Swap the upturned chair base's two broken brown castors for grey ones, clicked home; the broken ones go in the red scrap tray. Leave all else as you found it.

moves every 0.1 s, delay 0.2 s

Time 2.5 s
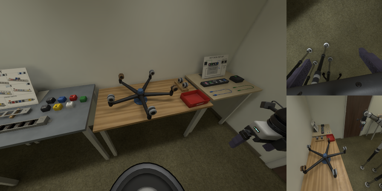C541 R600595288500600499600500491110e584575208

hold
B503500500
B510499501
B519497502
B530496503
B540495504
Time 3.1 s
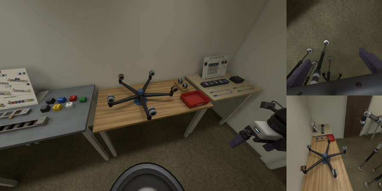C541 R600595288500600500600500491110e584575209

B548494505
B555493506
B561493507
B566492507
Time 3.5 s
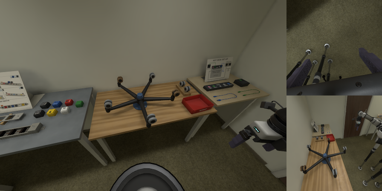C541 R600595288500600500600500491110e584575209

B569491507
B571491507
B571491507
B570492507
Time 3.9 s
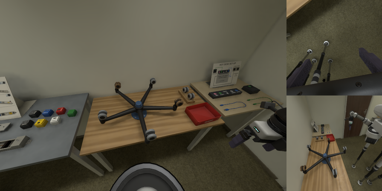C541 R600595288500600499600500491110e584575208

B568492507
B564492507
B559493507
B552494506
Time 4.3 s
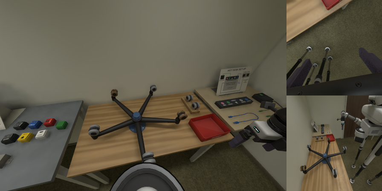C541 R600595288500600499600500491110e584575208

B544494504
B535495503
B526497503
B516498502
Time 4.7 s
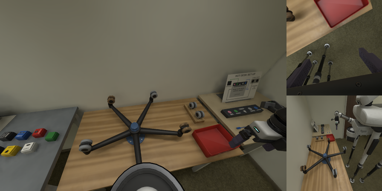C541 R600595288500600499600500491110e584575208

hold
hold
hold
hold
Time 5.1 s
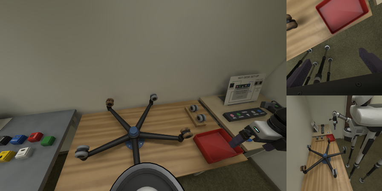C541 R600595288500600499600500491110e584575208

hold
hold
hold
R491502506500508500469e500493501
R482505513500517500500e500486502
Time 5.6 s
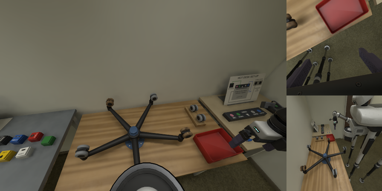C541 R600595288500600499600500491110e584575208

R472509520500526500500e498473501
R466513524500532500500e499472504
R463515526500535501500e503480512
R462516527501536501500e506488517
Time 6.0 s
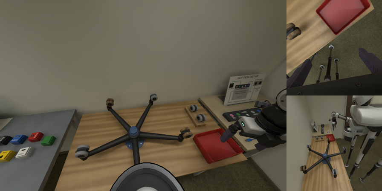C541 R592597294500600499593499464095e583566210

R463517527501536500500
R463516526501536500500
R463515526501535501500
R463514525500534501500e506485529
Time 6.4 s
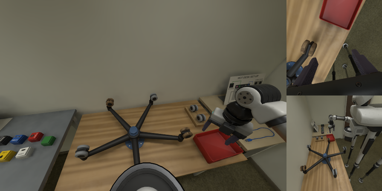C541 R577604305501600499564499423079e586561218

R469511522500530501500e504484527
R476507517500523500500
R487503509501513500500
hold
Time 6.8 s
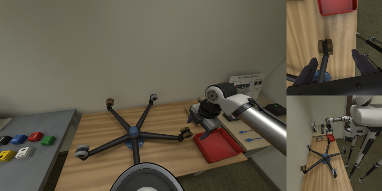C541 R563609314500600499523499403079e588555229

R500500500
hold
R501502501
R503509504
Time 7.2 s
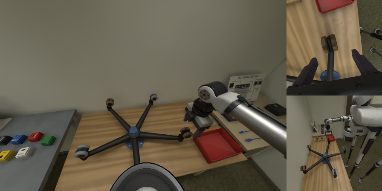C541 R561610316500600500516500401079e588555230

R504519506
R505530507
R505537507
R503538505e505517504
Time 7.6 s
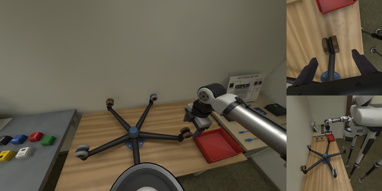C541 R562615318500600500517500401079e590558232

R501535502500500500486e503514504
R500528500
R500521500
R500511500
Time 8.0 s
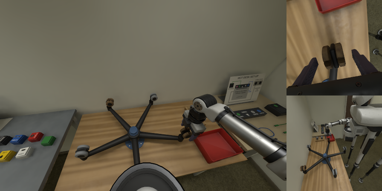C541 R563630319500600500517500401079e591565234

hold
hold
R500499500500500500460
R500500500500500500460
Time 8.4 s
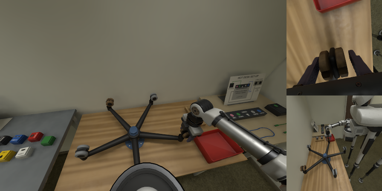C541 R563634319500600500517500401065e591566234

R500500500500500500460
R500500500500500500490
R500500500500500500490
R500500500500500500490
